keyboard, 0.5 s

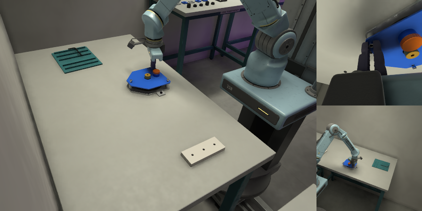R 6 495 898, 0 100 -1, 20 -1 -98, 7. Base. Camera 543, 4 62 78, 100 -6 0

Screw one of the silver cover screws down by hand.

> d2 s1 e40 x7
